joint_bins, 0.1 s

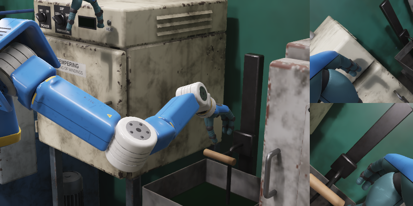R joints 30 54 -25 93 -142 49 -152, 691 -324 1102, 29 2 -96, 95 8 29, 42, tips 15 18 124, 21 75 125, 4 75 125. L joints 119 62 -72 122 94 -90 88, 441 38 1422, 0 0 -100, -100 0 0, 96, tips 15 12 123, 21 -106 124, 4 -106 125. Torso joints 798. Camera -372 -1272 1632, 62 73 -29, 77 -64 0

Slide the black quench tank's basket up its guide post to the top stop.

129 127 127 126 127 127 128 113 128 128 128 128 128 128 128 128 128 128 128 128 128 128 128 128 255 128 128 128 128 128 128 128 128 128 128
